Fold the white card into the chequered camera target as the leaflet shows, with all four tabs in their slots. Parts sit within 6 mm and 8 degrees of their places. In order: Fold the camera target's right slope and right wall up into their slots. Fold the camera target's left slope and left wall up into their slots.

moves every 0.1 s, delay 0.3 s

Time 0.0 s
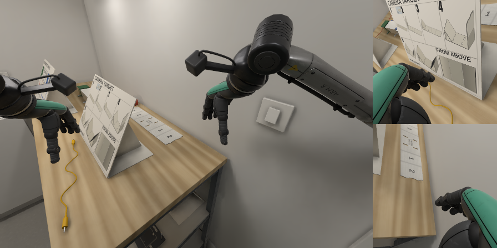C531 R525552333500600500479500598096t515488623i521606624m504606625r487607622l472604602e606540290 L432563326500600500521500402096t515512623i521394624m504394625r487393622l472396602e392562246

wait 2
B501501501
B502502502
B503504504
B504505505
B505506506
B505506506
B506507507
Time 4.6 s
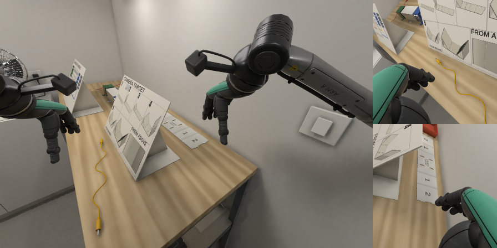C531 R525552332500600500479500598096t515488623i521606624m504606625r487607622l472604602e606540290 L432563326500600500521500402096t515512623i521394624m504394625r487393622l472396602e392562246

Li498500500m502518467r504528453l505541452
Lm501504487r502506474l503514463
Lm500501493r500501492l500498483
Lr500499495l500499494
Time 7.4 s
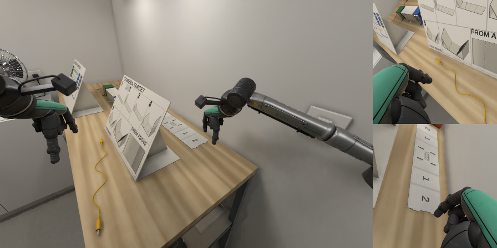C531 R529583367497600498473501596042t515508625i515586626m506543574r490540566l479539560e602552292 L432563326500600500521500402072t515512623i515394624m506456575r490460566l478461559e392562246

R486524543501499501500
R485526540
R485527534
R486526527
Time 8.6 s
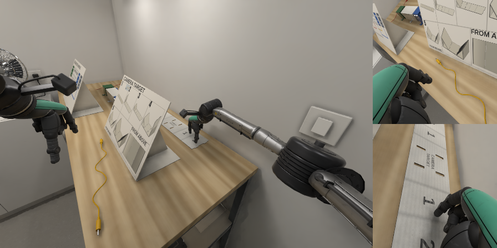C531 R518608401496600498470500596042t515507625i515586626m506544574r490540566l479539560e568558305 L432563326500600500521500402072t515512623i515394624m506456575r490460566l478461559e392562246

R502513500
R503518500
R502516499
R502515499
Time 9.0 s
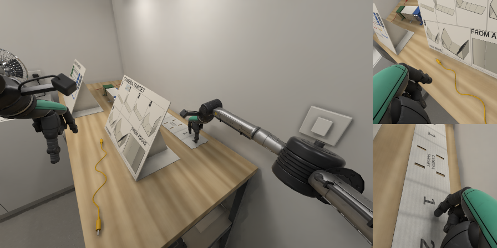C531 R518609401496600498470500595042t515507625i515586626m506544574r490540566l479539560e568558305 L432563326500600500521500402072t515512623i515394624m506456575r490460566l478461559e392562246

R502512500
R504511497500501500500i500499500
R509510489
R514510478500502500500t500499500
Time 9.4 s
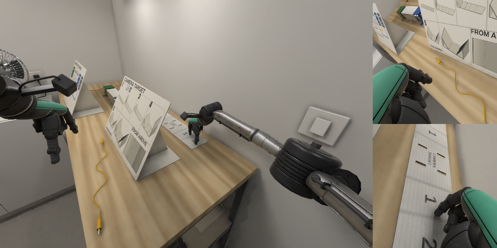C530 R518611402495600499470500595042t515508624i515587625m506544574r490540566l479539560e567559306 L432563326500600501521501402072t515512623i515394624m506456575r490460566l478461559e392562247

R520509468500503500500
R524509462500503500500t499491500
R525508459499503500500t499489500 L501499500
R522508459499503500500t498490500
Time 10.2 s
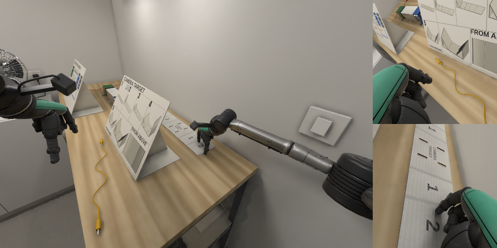C531 R529611381494600501476497597048t515504624i515592625m506544574r490540566l479539560e597561293 L432563326500600500521500402072t515512623i515394624m506456575r490460566l478461559e392562247

R513507455497506499500i501491501
R512508456497506499500i500489500
R512508458497505499500i500489500
R510508463497505500500i500489500
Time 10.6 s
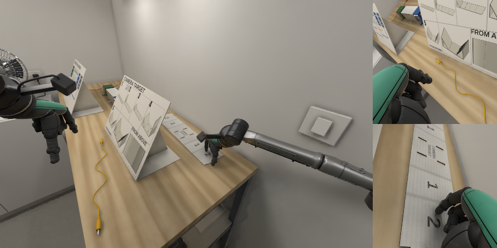C531 R535611365495600502484497599044t515508624i515591625m506544574r490540566l479539560e609559284 L432563326500600500521500402072t515512623i515394624m506456575r490460566l478461559e392562247

R508508470496504500500i501490501
R506508479
R504508488497501499500i501490501
Ri501488500
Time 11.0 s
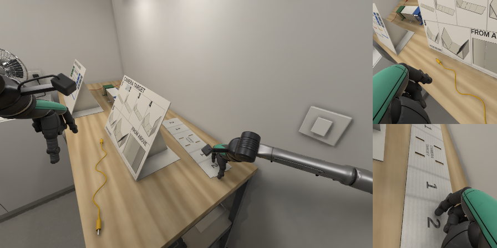C531 R539611351494600503490497599041t515509624i515587625m506544574r490540566l479539560e615557278 L432563326500600500521500402072t515512623i515394624m506456575r490460566l478461559e392562247

Ri500487500
Ri500487500
R501507497t500496500i500490500
R501499497t500489500i500497501
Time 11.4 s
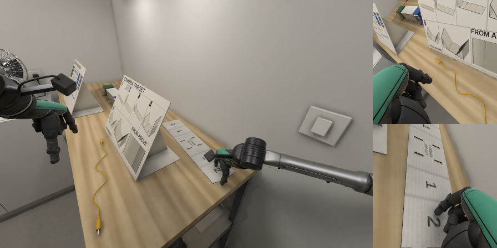C531 R540611347494600503492497600043t515508624i515589625m506544574r490540566l479539560e618556276 L432563326500600500521500402072t515512623i515394624m506456575r490460566l478461559e392562247

R501491499t500484500i500504502
R496486508497497499500t500484499i500509501
R491486519498493499500i500516497
R484492532499488499500i500512497
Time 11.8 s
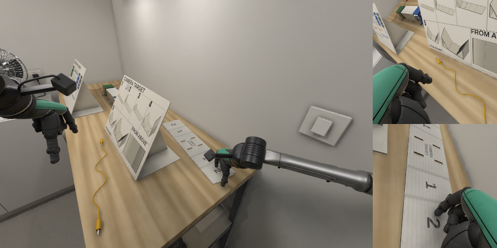C531 R540610346495600501492498600050t515500624i515587626m506544574r490540566l479539560e617556276 L432563326500600500521500402072t515512623i515394624m506456575r490460566l478461559e392562246

R479498542499484500500
R477502547499482500500i500503499
R477504547499482500500
R478505545500483499500
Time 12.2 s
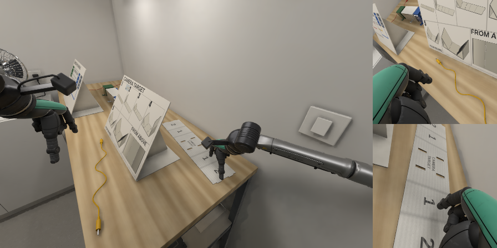C531 R536606355496600498480501598071t515488623i515604624m506544574r490540566l479539560e613557280 L432562326500600500521500402072t515512623i515394624m506456575r490460566l478461559e392562247

R480507541500485500500
R485509532501488500500
R490510522501492500500
R495508511501495500500
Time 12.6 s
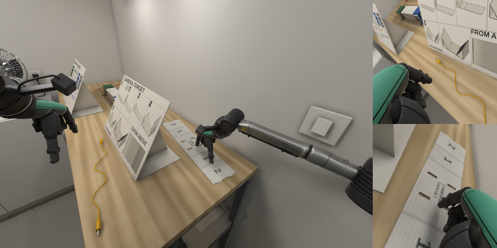C531 R527608373497600495457504590072t515488623i515605624m506544574r490540566l479539560e600560292 L432563326500600500522500402072t515512623i515394624m506456575r490460566l478461559e392562246

R498503504
hold
Ri501501500
hold
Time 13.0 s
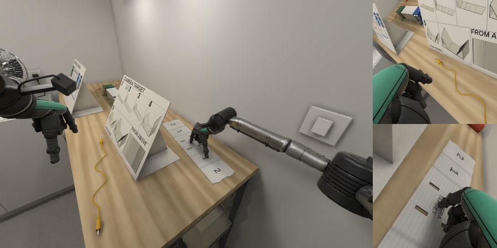C531 R523611381497600495447503585072t515488623i515605624m506544574r490540566l479539560e590561297 L432563326500600500521500402072t515512623i515394624m506456575r490460566l478461559e392562246

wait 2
R500503501
R499508502502501500500
R499509502
R500508501501500500500
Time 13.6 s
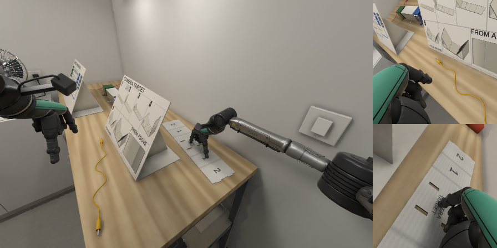C531 R523611381497600495447503585072t515488623i515606624m506544574r490540566l479539560e590561297 L432563326500600500521500402072t515512623i515394624m506456575r490460566l478461559e392562246

R501507501
Rt500502501
R502506498499501499500
R504506491499503499500i500502499
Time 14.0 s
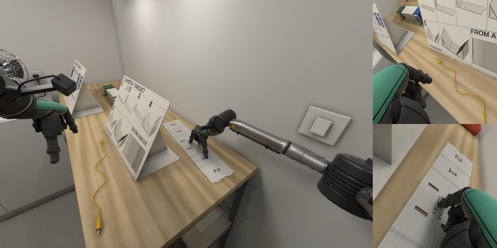C530 R522611383496600498448499585073t515486622i515605624m506544574r490540566l479539560e590562298 L432563326500600501521500402072t515512623i515394624m506456575r490460566l478461559e392562247

R507507482499505499500
R510507473499507500500t501500500
R512507466500508500500
R512507463500509500500t503499500
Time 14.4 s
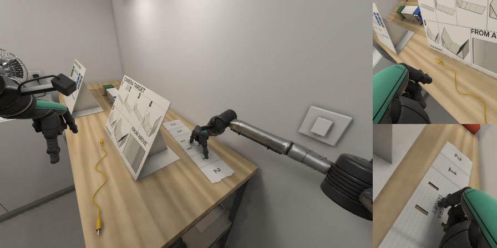C531 R523611380497600498450500587071t514489623i516606623m506544574r490540566l479539560e591562296 L432563326500600500521500402072t515512623i515394624m506456575r490460566l478461559e392562246

R510507462499510500500t503499500
R506507463499510500500t504498500
R503507462499511500500i500501500
R500507462499512500500
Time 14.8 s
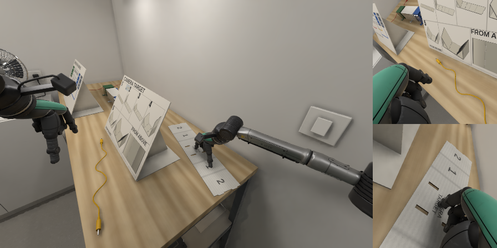C531 R527611368497600499460500592070t513489623i515605624m506544574r490540566l479539560e601561291 L432563326500600500521500402072t515512623i515394624m506456575r490460566l478461559e392562247

R498507462499513500500t504498499
R496507462500513500500t504497499
R493507463500514500500i500498501
R491507465500515500500
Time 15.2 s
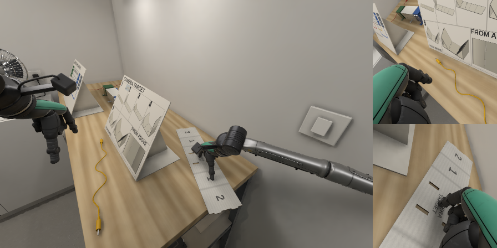C531 R528611354497600499475500597071t514489623i515607623m506544574r490540566l479539560e608561285 L432563326500600500521500402072t515512623i515394624m506456575r490460566l478461559e392562247

R489507467500515500500t505497500
R487506469500515500500i500498501
R487506472500516500500t506497499
R486506476500516500500
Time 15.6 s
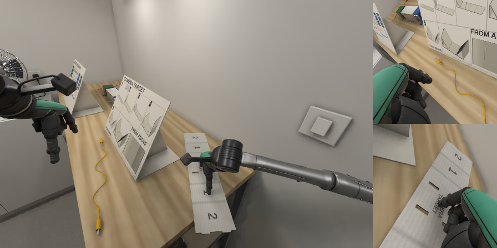C531 R525611341496600500494500600071t513489623i515606623m506544574r490540566l479539560e608562284 L432563326500600500521500402072t515512623i515394624m506456575r490460566l478461559e392562247

R486506479499515500500
R487506482499514500500t505498499
R488505485500512499500t505498500
R491505489500510499500t505499500i500496502
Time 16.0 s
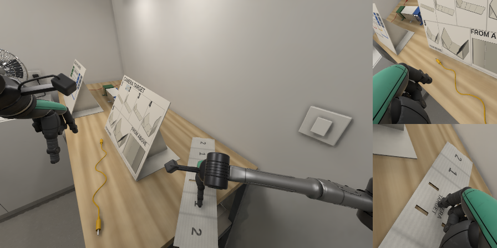C531 R520611331496600501515500599073t515487622i515606623m506544574r490540566l479539560e603567286 L432563326500600500521500402072t515512623i515394624m506456575r490460566l478461559e392562247

R493505492499507499500t503500500i500495502
hold
hold
R499505498t504501501i500495502
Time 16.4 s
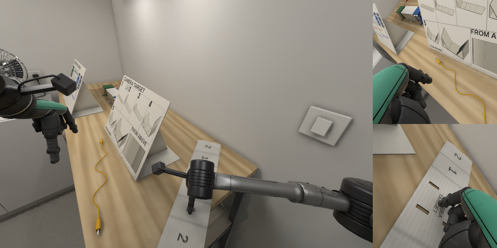C531 R516612327496600501530500596075t517485622i515607623m506544574r490540566l479539560e596571290 L432563326500600500521500402072t515512623i515394624m506456575r490460566l478461559e392562247

hold
R499505498500501500500t502502501
R497505498500503500500
R495505497500506500500t501503501i500494502
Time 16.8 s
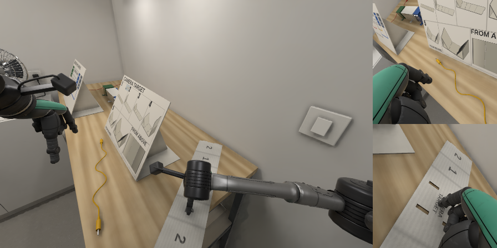C531 R516612326497600501531500595074t517486622i515607623m506544574r490540566l479539560e594572290 L432563326500600500521500402072t515512623i515394624m506456575r490460566l478461559e392562247

R492504496499510500500
R489504496500514500500t503504501
R488504496500516500500
R487505496500516500500t504504501i500493502
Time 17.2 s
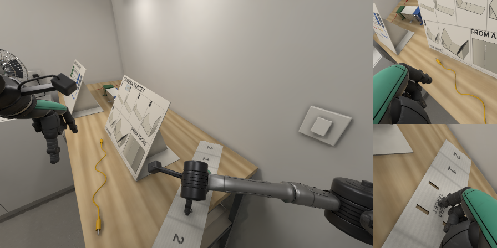C531 R515612326497600502536500593074t514486622i515607623m506544574r490540566l479539560e592572291 L432563326500600500521500402072t515512623i515394624m506456575r490460566l478461559e392562247

R488504496499516499500
R489504497499516499500i500492503
R491504500500516499500t505504501
R491504502500516500500i500492503
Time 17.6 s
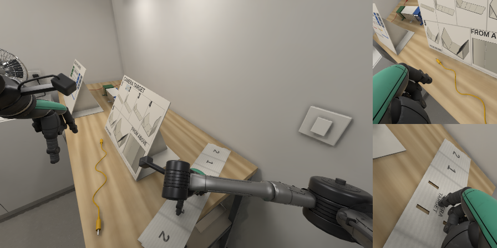C531 R510612324496600502555500584074t513486622i515607623m506544574r490540566l479539560e583575294 L432563326500600500522500402072t515512623i515394624m506456575r490460566l478461559e392562247

R492504505500517500500
R492505507499517500500
R492505508499516499500t506503501
R492504508500516499500
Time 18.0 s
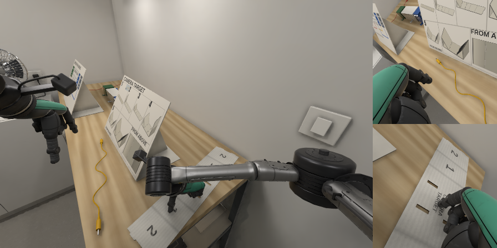C531 R507611324497600503571500570071t512488622i516605624m506544574r490540566l479539560e575562302 L432563326500600500521500402072t515512623i515394624m506456575r490460566l478461559e392562247

R493504507500515500500i501495502
R493504507500514500500
R495504506500512500500t505503500i500497501
R496504505500509500500t505502500
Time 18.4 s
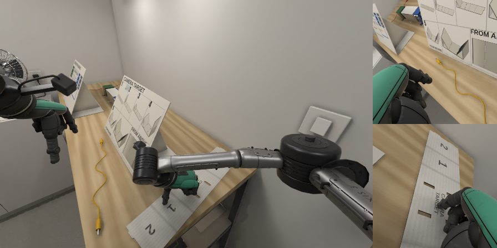C531 R504611327498600503584500553069t513489623i515603625m506544574r490540566l479539560e567556305 L432563326500600500521500402072t515512623i515394624m506456575r490460566l478461559e392562247

R497504503500506500500i501497501
Rt506502501i501498501
Rt505502501
hold
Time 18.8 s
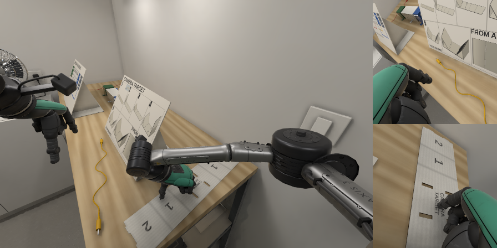C531 R502611329498600503591500541068t514491623i515604624m506544574r490540566l479539560e562553306 L432563326500600500521500402072t515512623i515394624m506456575r490460566l478461559e392562247

R500505501i500499500
R500504501t503502500e498495501
Ri501499500
hold
Rt504501500i501499501
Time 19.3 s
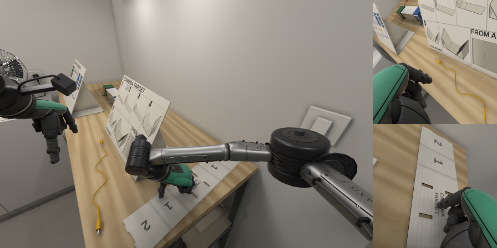C531 R502611329498600503592500540068t515490623i515604624m506544574r490540566l479539560e561552307 L432563326500600500521500402072t515512623i515394624m506456575r490460566l478461559e392562247

hold
hold
R500505501
Rt503501500i500499500
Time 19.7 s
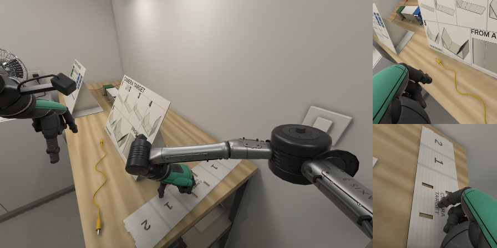C531 R502611329498600503592501540068t515491622i515605624m506544574r490540566l479539560e561551307 L432562326500600500521500402072t515512623i515394624m506456575r490460566l478461559e392562247

R500504501
Ri501500500
hold
hold
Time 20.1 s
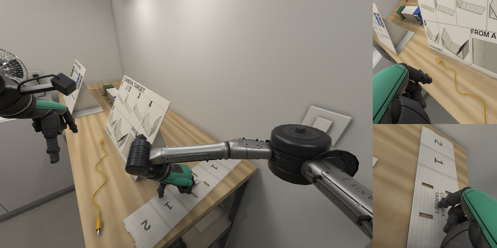C531 R502611329498600503592501540069t515491622i515605624m506544574r490540566l479539560e561551307 L432562326500600500521500402072t515512623i515394624m506456575r490460566l478461559e392562247

hold
Ri501498500
hold
Ri501497501
Ri500495502
Ri500493502
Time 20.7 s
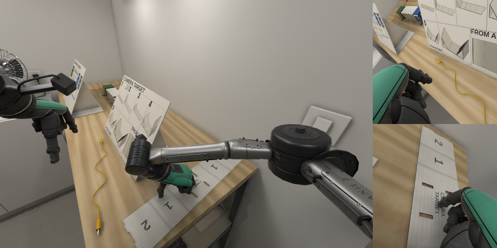C531 R502611329498600503592501540069t515490622i515605623m506544574r490540566l479539560e561551307 L432562326500600500521500402072t515512623i515394624m506456575r490460566l478461559e392562247

Ri501492502
Ri501492502
R500505500i501491503
Ri501490503
R500504500i501489503
Ri500489503
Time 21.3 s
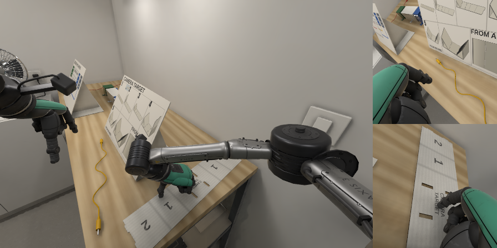C531 R502611329498600503592500540068t516490622i515603624m506544574r490540566l479539560e561551307 L432562326500600500521500402072t515512623i515394624m506456575r490460566l478461559e392562247

hold
R499504500
R499497500i501491502e499494501
R499488500t502507503i501487503e500485502
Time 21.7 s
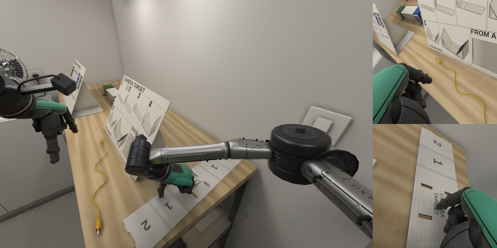C531 R502611329499600503592500540068t516490622i515601625m506544574r490540566l479539560e561551307 L432562326500600500521500402072t515512623i515394624m506456575r490460566l478461559e392562247

R499485500500497501500t499501502i500494501e501479502 L504503499
R500487500500493500500t497502502i499502500e504477501 L510506496
R503491500500488500500t497499500i499510498e508476500 L517511493
R505492502499484501500t498501500e512475499 L521514491
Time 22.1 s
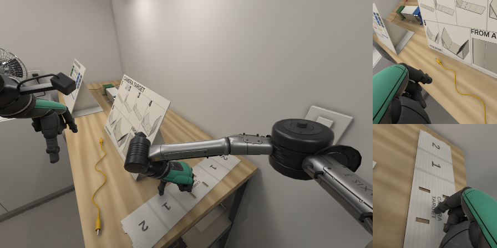C531 R502608329499600503592500540059t518493624i516591628m506544574r490540566l479539560e561548306 L432562326500600500522500402072t515512623i515394624m506456575r490460566l478461559e392562246

R508494504499482501500t500503501i500506499e517475498 L523517491500500499500
R510497505500481501500t500501500i500504499e519476497 L524518491
R512499505500481501500t500502501i500501500e521483496 L524517491
R512499505500481501500t500512502i500489502m500500498r500500498l500500498 L524517491
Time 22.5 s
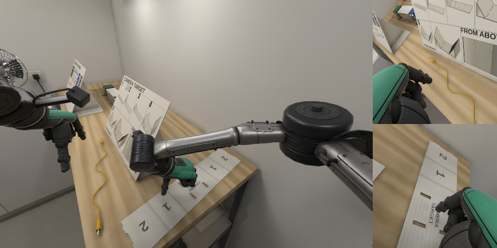C531 R503605330497600503583501556062t515493625i515597626m506544574r490540566l479539560e564539307 L438568323500600500522500402072t515512623i515394624m506456575r490460566l478461559e393564247

R513498505500482501500t500501500i500499500m501500500r500500499l501500500 L524516491
R513499505500482501500t500500499i500500499r500500501 L524517490500500499500
R513499505500482501500i500502498m500500501r500500501l500500501 L524517490
R512500506500481501500t500500499i500498499 L523517491
